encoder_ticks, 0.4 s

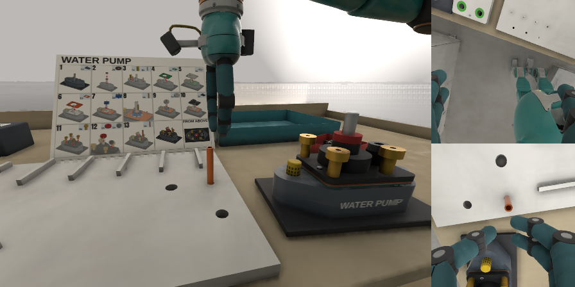R joints 82 61 -53 108 93 -102 87, 440 -191 127, -2 -1 -100, 92 -39 -1, 16, tips 0 -16 145, 12 17 146, -12 17 146. L joints 138 84 -83 101 -51 114 -37, 344 276 398, 0 0 -100, 0 -100 0, 126, tips 0 75 145, 12 -74 147, -12 -74 147. Torso joints 474. Base. Head -29 18. Camera 190 -44 190, 83 -45 -31, -48 -88 0
2979,2740,1444,3273,3103,883,3041,16,0,-16,145,12,17,146,-12,17,146,3613,3009,1106,3193,1467,3346,1627,126,0,75,145,12,-74,147,-12,-74,147,474,0,0,2048,1723,2256

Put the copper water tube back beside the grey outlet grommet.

2973,2702,1425,3246,3069,902,3041,22,0,-20,146,12,19,147,-12,19,147,3612,3009,1106,3193,1467,3346,1626,126,0,75,145,12,-74,147,-12,-74,147,474,0,0,2048,1725,2255
